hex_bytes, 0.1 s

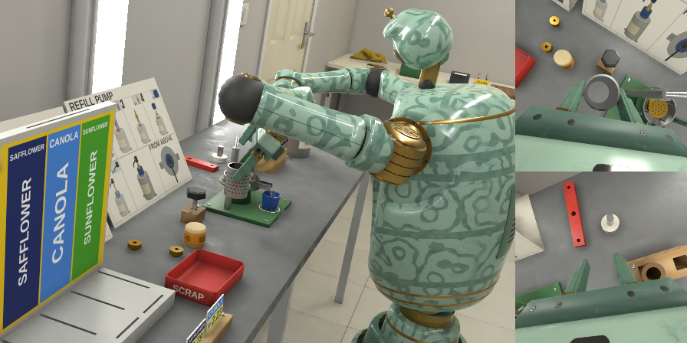R 50 531 1869, -42 88 20, 43 0 90, 44. L 32 492 1443, -52 85 0, 1 1 100, 56. Base. Camera 639, 5 32 95, 99 -15 0

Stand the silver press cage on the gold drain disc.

8A78618667FD7FD808A067AF9147A378C7FB8C9952800800800
